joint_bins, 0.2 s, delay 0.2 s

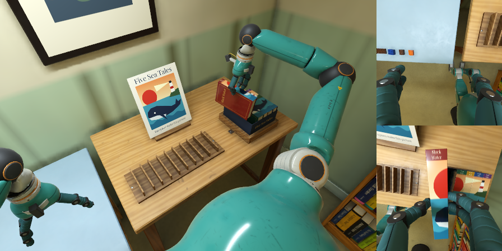R joints 149 98 -99 97 109 -98 108, 495 -392 247, 11 1 -99, 20 -98 1, 26, tips 0 -22 145, 12 21 147, -12 21 146. L joints 143 110 -82 123 -60 106 -42, 359 344 240, 0 0 -100, 0 -100 0, 126, tips 0 75 145, 12 -74 147, -12 -74 147. Torso joints 354. Base. Camera -28 170 783, 61 -37 -70, -56 -83 -5

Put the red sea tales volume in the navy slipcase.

127 129 128 127 127 128 132 23 128 128 128 128 128 128 128 128 128 128 128 128 128 128 128 128 255 128 128 128 128 128 128 128 128 128 128 128 128 128
